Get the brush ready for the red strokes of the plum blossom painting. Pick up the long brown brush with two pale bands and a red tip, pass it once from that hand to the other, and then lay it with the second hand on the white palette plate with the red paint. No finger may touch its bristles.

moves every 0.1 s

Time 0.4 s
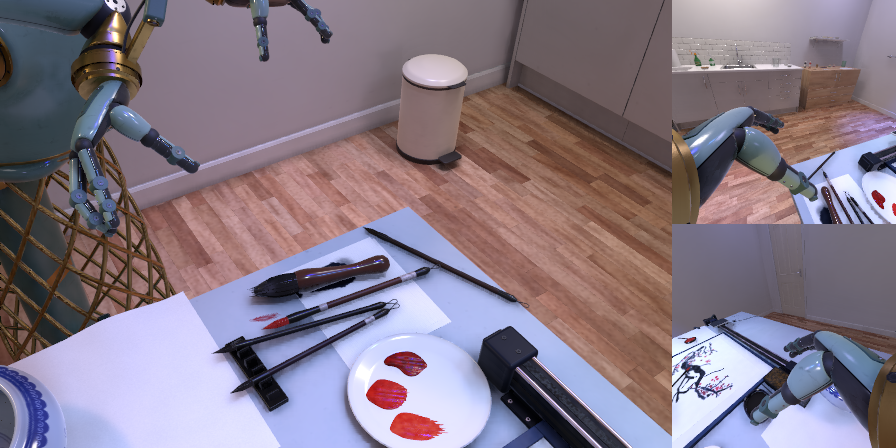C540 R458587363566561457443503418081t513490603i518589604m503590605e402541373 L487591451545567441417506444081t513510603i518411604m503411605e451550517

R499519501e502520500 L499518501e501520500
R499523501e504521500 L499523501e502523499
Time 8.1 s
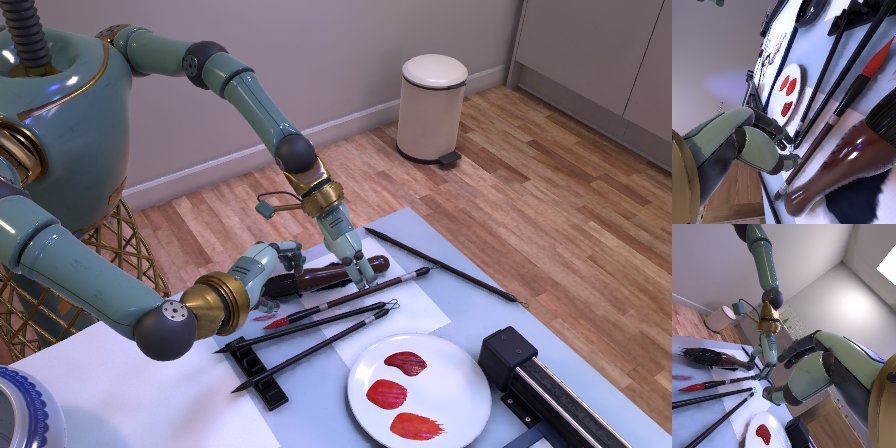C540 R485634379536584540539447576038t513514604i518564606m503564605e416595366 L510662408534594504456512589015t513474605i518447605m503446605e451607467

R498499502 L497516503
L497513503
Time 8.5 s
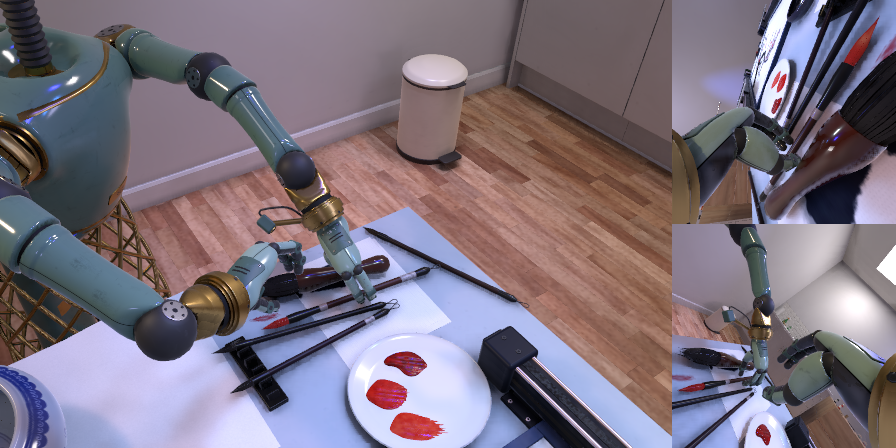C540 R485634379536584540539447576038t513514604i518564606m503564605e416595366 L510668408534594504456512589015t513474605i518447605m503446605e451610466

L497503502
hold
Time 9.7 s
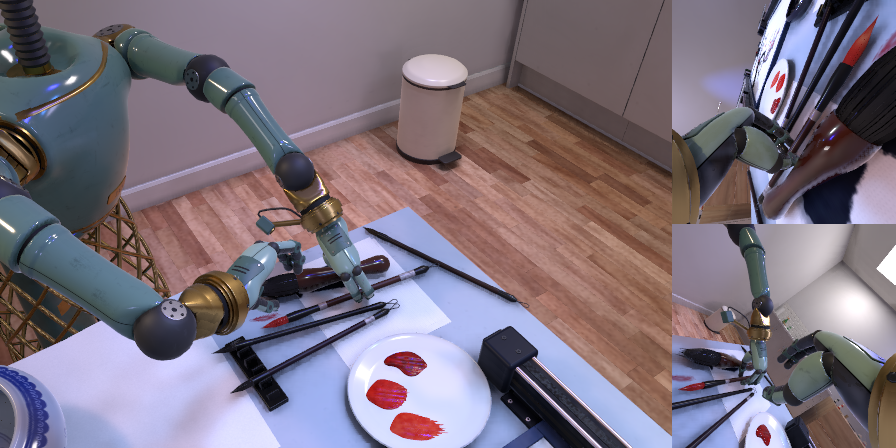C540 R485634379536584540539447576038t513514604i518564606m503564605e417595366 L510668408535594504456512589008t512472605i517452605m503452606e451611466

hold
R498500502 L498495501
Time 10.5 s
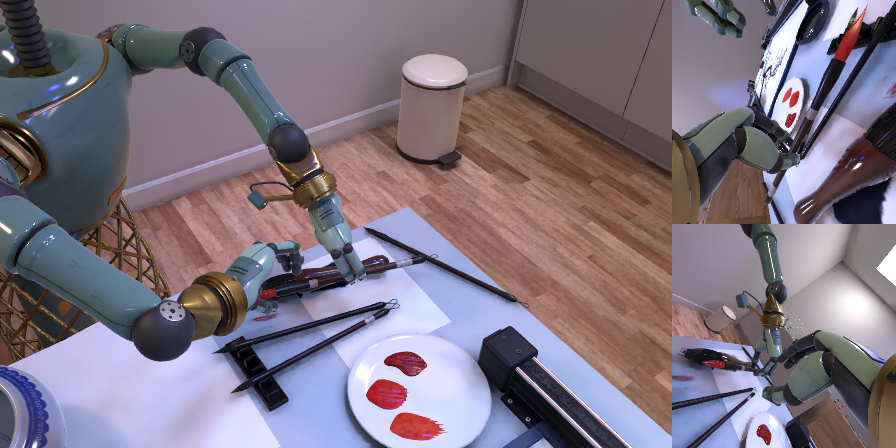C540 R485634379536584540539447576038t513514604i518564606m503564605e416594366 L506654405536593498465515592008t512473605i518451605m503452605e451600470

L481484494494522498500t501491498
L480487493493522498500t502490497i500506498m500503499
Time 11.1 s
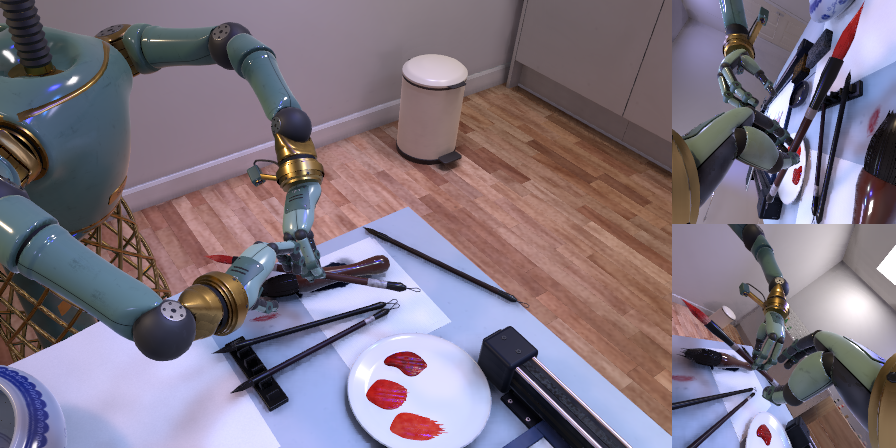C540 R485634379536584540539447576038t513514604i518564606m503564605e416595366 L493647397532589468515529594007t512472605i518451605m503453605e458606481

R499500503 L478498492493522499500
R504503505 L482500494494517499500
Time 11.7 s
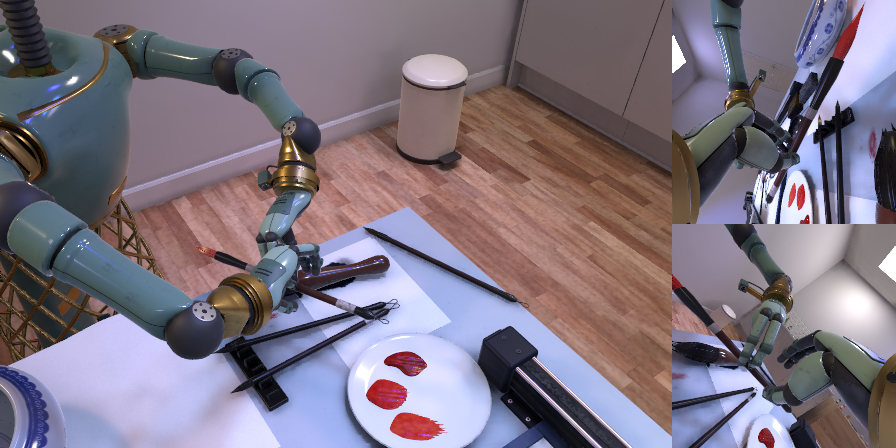C540 R491640383536584540539447576038t513514604i518564606m503564605e422598369 L486646393522585452542536583008t512472605i518451605m504453605e459614479

R502513513e510506505
R498507507
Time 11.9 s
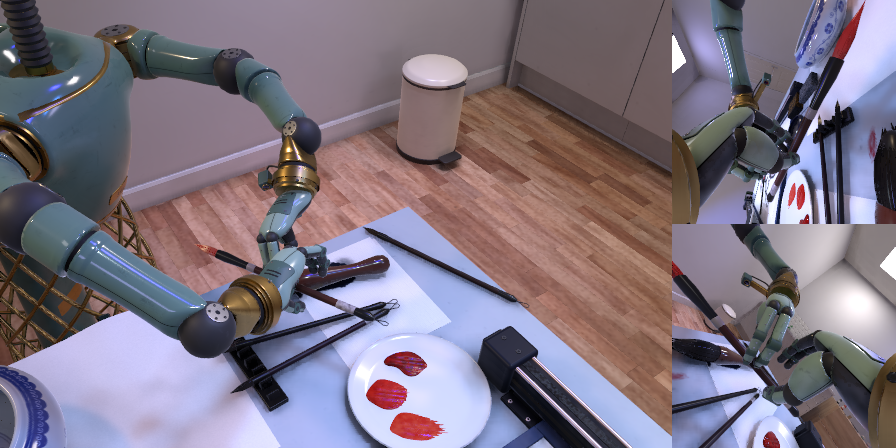C540 R493643386536584540539447576038t513514604i518564606m503564605e423599369 L486646393522585452542536583008t512472605i518451605m504453605e459614479

hold
R498499501500500500500
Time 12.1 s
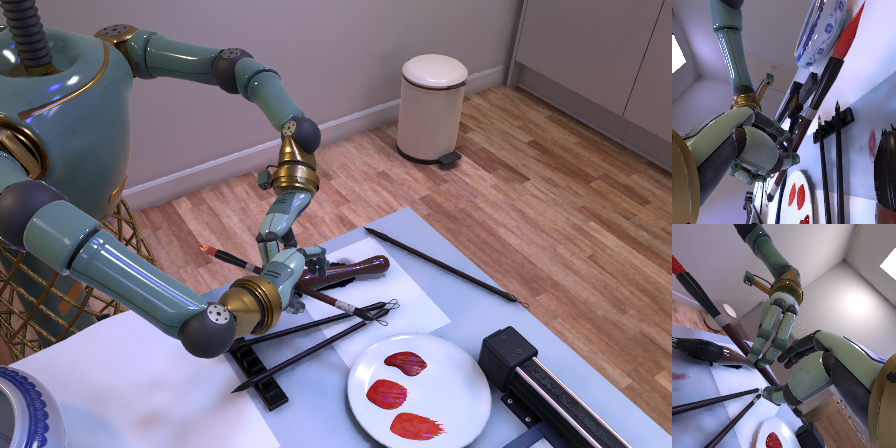C540 R492644386536584540539447576038t513514604i518564606m503564605e423599370 L486646393522585452542536583008t512472605i518451605m504453605e459614479

hold
hold
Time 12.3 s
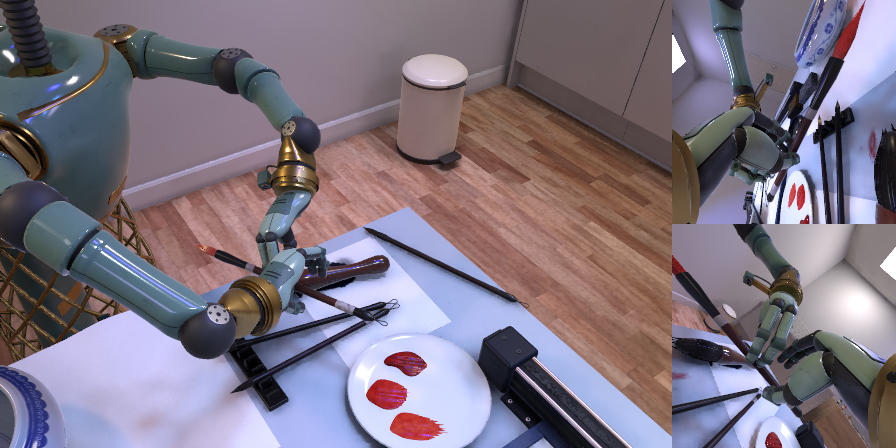C540 R492643386536584540538447576038t513514604i518564606m503564605e423599370 L486646393522585452542536583008t512472605i518451605m504453605e459614479

hold
hold
R500505504500500501500t500505500i500494500m500495500
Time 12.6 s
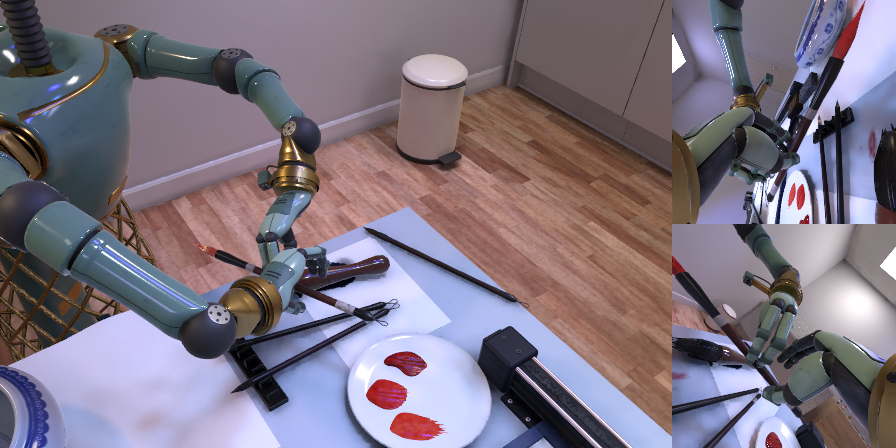C540 R492644386536584540538447576038t513514604i518564606m503564605e423599370 L486646393522585452542536583008t512472605i518451605m504453605e459614479

R503510506501500502500
R503509505t500505500i500494499
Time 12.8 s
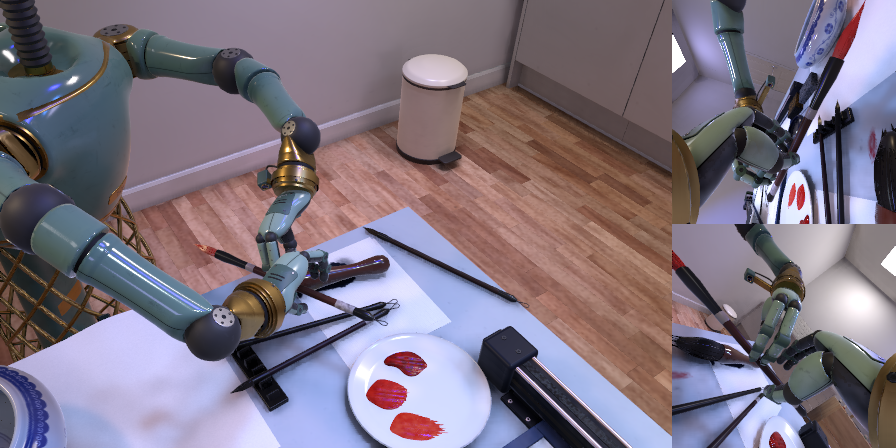C540 R493646387535584541539447575031t513517604i518560606m503561605e425601370 L486646393522585452542536583008t512472605i518451605m504453605e459614479

R501505504501500501500t500504500i500493499m500495500
Rt500504500i500494500m500495500
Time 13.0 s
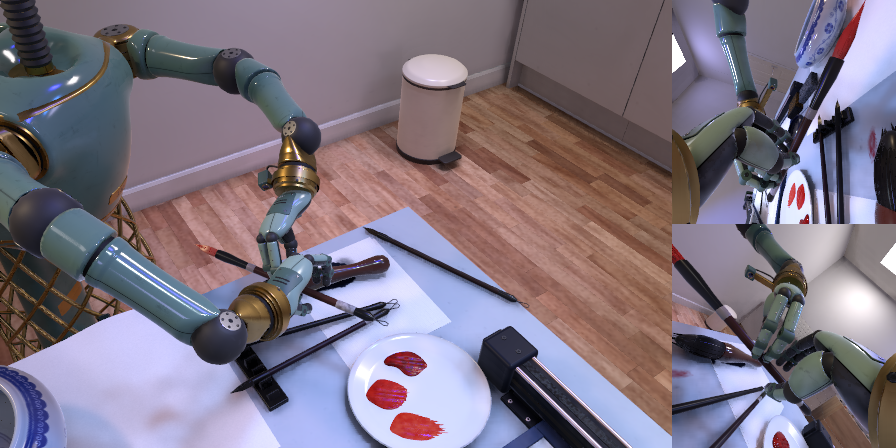C540 R494647388534584542540447575026t513519604i518557605m503559605e426602371 L486646393522585452542536583008t512472605i518451605m504453605e459614479

Rt500504500
Rt500504500i500496500m500495500
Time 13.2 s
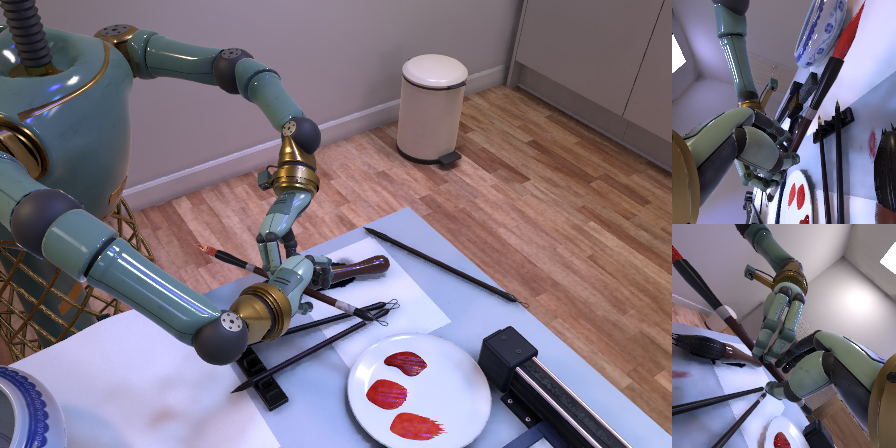C540 R494647388534584542540447575021t513521604i518554605m503556605e426602371 L486646393522585452542536583008t512472605i518451605m504453605e459614479

Rt500504500i500494500m500495500
Rt500504500m500495500
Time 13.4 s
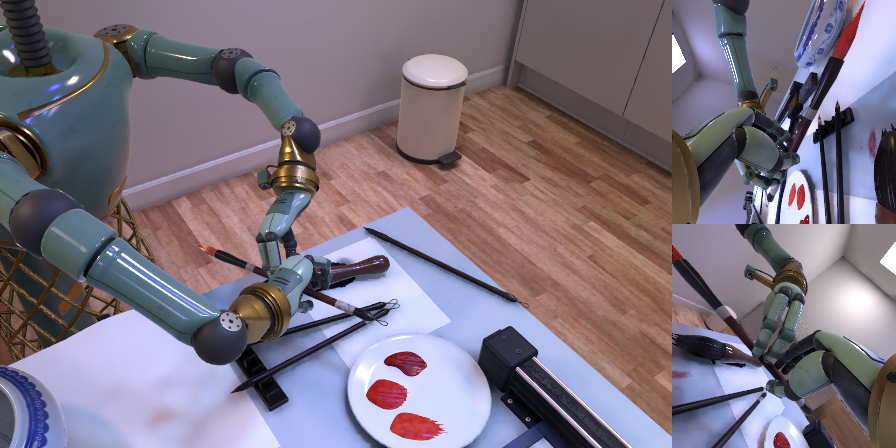C540 R494647388534584542540447575016t513523605i518551605m503553605e426602371 L486646393523585452542536583008t512472605i518451605m504453605e459614479

Rt500505500i500495500m500495500
Rt500505500i500494500m500495500
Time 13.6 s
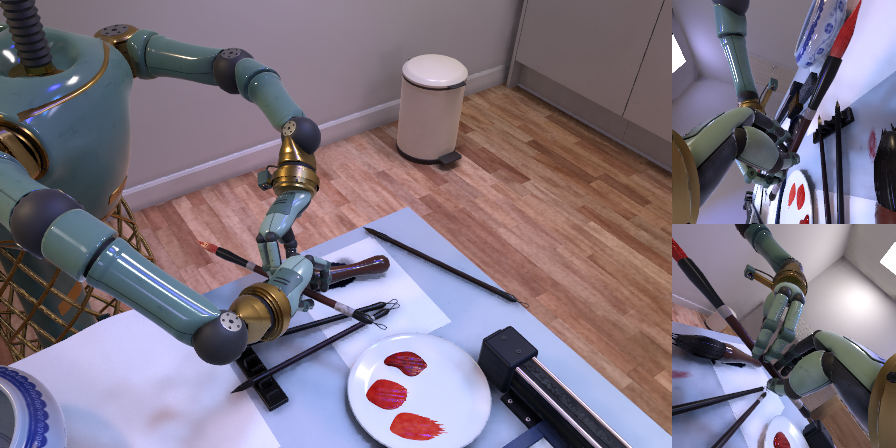C540 R494647388534584542540447575012t513525605i518549606m503550605e426602371 L486646393522585452542536583008t512472605i518451605m504453605e459614479

Rt499500500i500499500m500495500
Rt500499500i500499499m500495500
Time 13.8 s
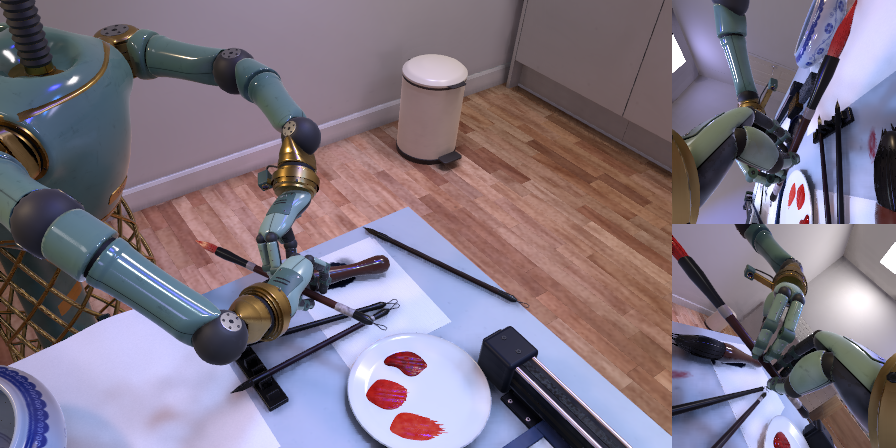C540 R494647388534584542540447575010t513525605i518548607m503548606e426602371 L486646393522585452542536583008t513472605i518451605m504453605e459614479

Rt500507498i500494498m500499499
Rt501513496i499491497
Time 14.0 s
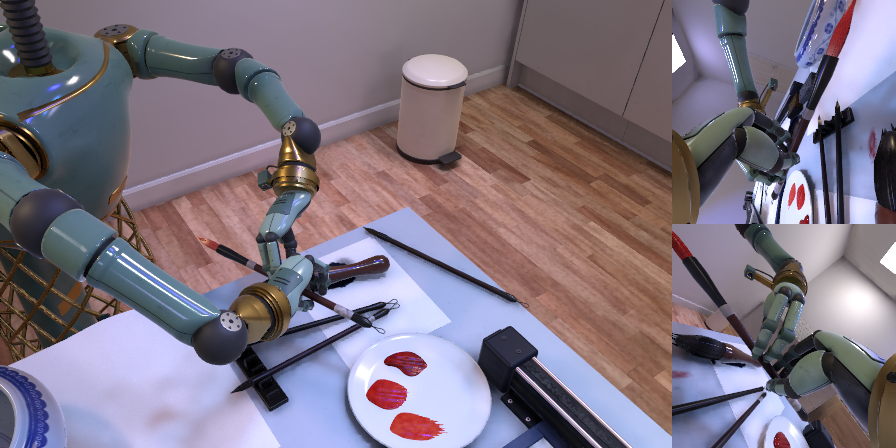C540 R494647388534584542540447575010t513524605i518547606m503546606e426602371 L486646393522585452542536583008t512472605i518451605m504453605e459614479

Rt501518494i499489496m500498498
Rt501517495
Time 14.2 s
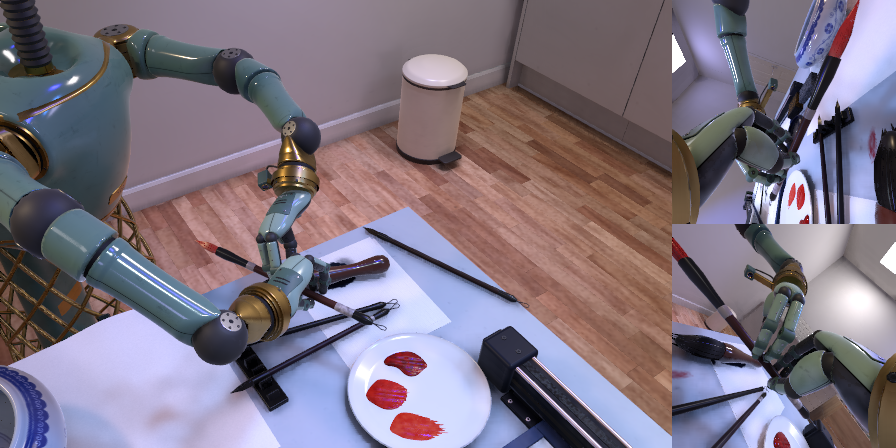C540 R494647388534584542540447575008t513526604i518547606m503548605e426602371 L486646393522585452542536583008t513472605i518451605m504453605e459614479

Ri499489496m500496498
Lt501494499i499504499m500501500
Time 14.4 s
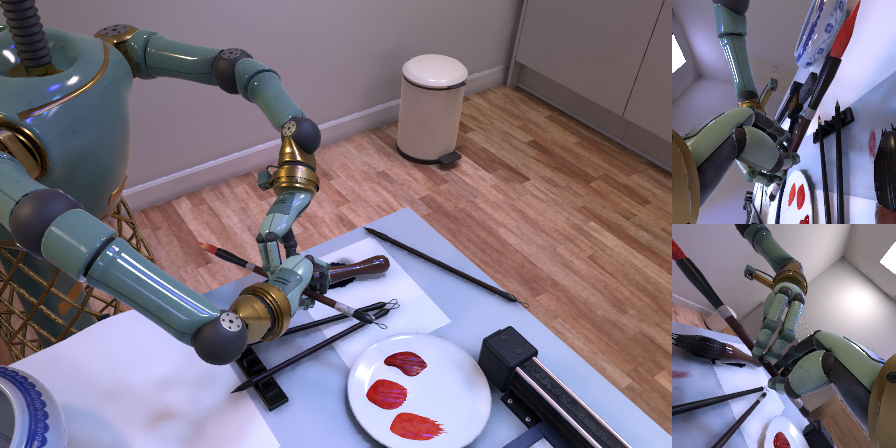C540 R494647388534584542540447575008t513527605i518547606m503548605e426602371 L486646393522585452542536583008t513472605i518451605m504453605e459614479

Rt502515495 Lt500498500i500501500m500501500
Lt500501500i500499500m500499500
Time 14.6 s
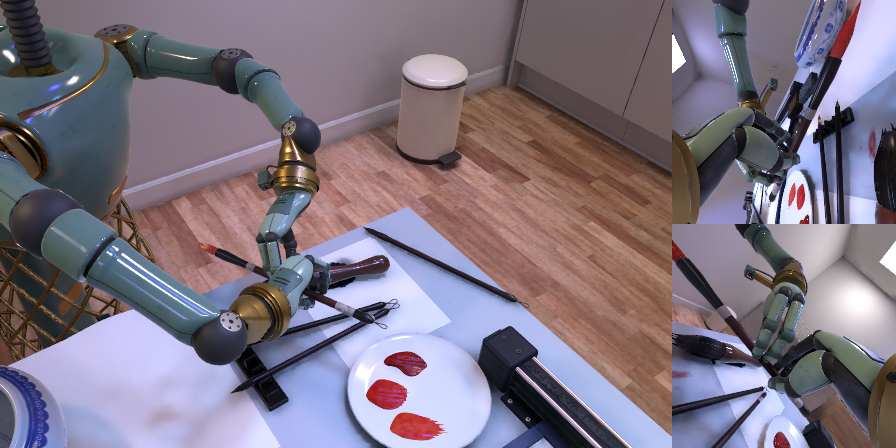C540 R494647388534584542540447575008t512527605i518547606m503548605e426602371 L486646393522585452542536583008t513473605i518451606m504453605e459614479

Lt500502500i500498500m500498500
Lt500503500i500497500m500496500
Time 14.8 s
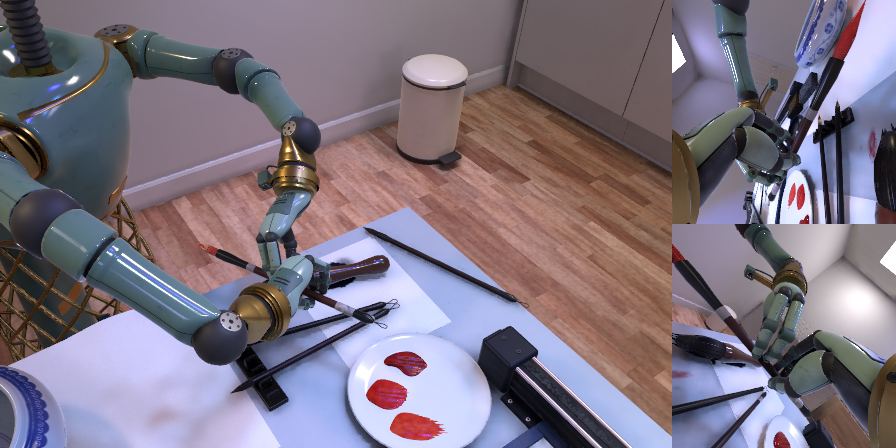C540 R494647388534584542540447575008t513527605i518547606m503548605e426602371 L486646393522585452542536583010t512474605i518450606m504452605e459614479

Lt500504500i500495500m500495500
Lt500509500i500490500m500489500
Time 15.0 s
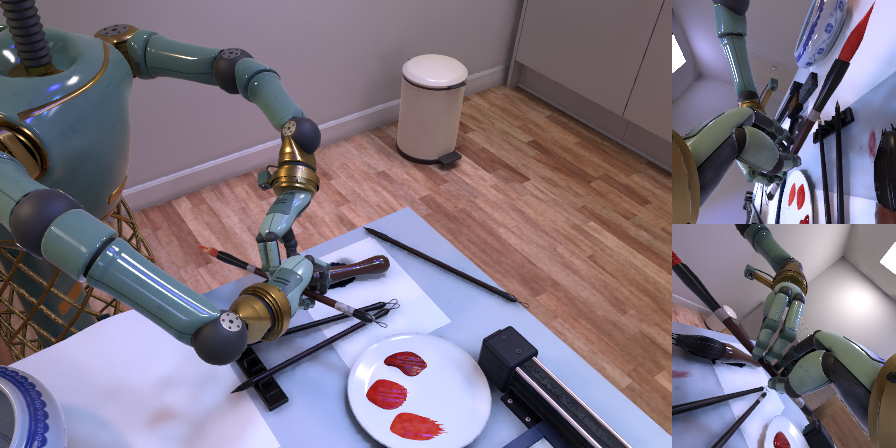C540 R494647388534584542540447575008t513527605i518547606m503548605e426602371 L486646393522585452542536583015t512476605i518448606m504450605e459614479

Lt500506499m500490500
hold
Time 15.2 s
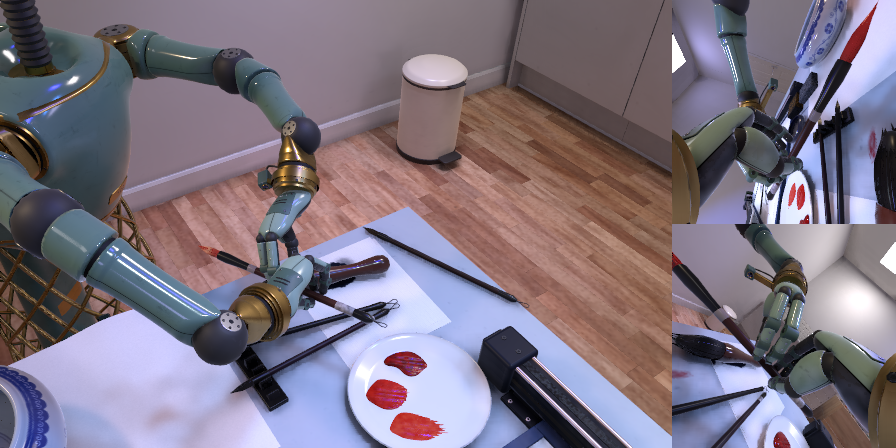C540 R494647388534584542540447575008t513527605i518547606m503548605e426602371 L486646393522585452542536583026t512481605i518442606m504443605e459614479

hold
hold
hold
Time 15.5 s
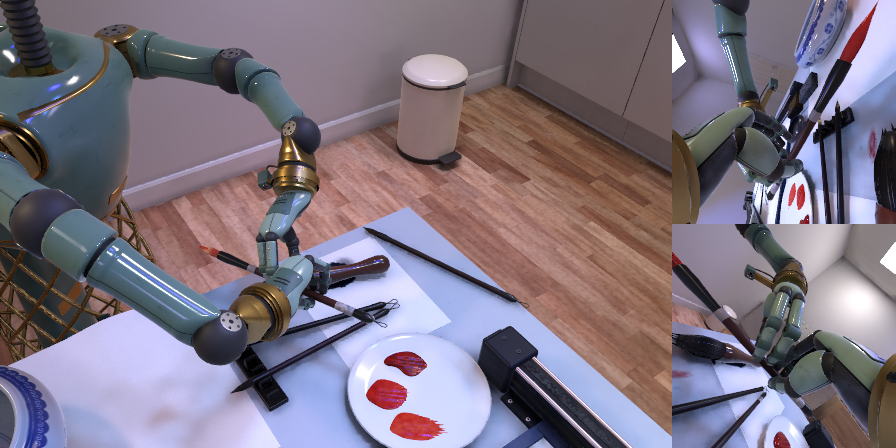C540 R494647388534584542540447575008t513527605i518547606m503548605e426602371 L486646393522585452542536583030t512482604i518439606m504440605e459614479

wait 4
L496499503
L495499504
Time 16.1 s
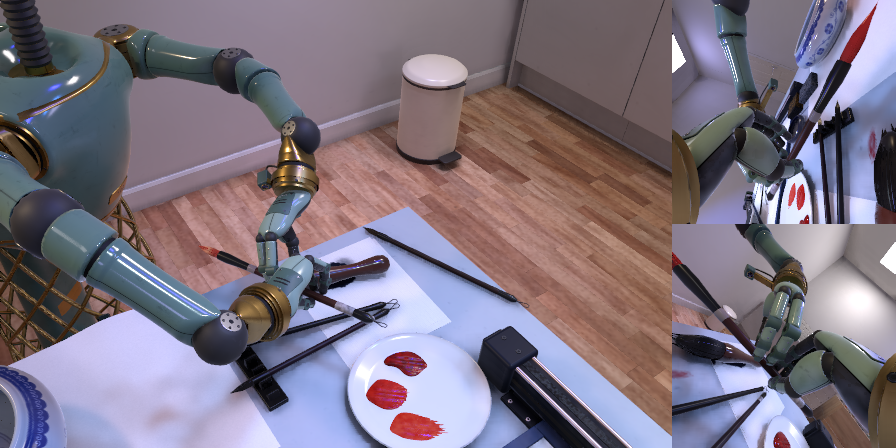C540 R494647388534584542540447575008t513527605i518547606m503548605e426602371 L485646393522585452542536583030t512482604i518439606m504440605e459614479

hold
hold
